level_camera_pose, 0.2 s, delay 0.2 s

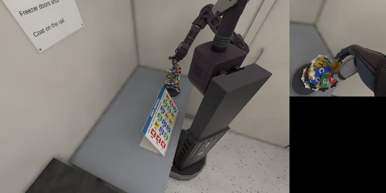R 215 687 926, 0 100 0, -5 0 100, 37, tips 13 15 104, 20 64 105, 5 64 106, -8 34 55, -18 33 50. Base. Camera 1752, -3 76 65, 100 5 0
R554672482500600500495500600037t500500500i500500500m500500500r500500500l500500500 B500500500

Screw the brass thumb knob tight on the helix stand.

R554672482500600500426500567037r500500499
